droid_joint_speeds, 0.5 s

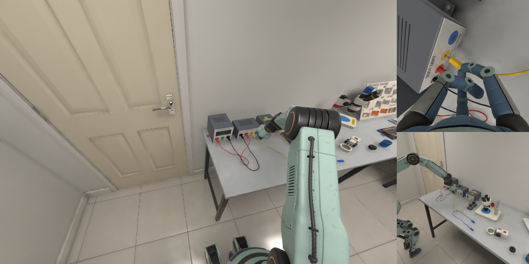R joints 34 52 72 36 32 120, 592 -351 818, 42 0 -91, -91 1 -42, 13, tips 0 27 99, 4 2 144, -12 4 148. Torso joints 247. Base. Camera 54 192 1498, 70 -16 -70, -22 -98 0

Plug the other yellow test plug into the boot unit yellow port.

[-0.01, 0.01, -0.03, -0.02, 0.01, 0.02, 0.93, 0.000, 0.000, 0.000, 0.000, 0.000, 0.000, 0.000, 0.000, 0.000, 0.000, 0.000, 0.000, 0.000]
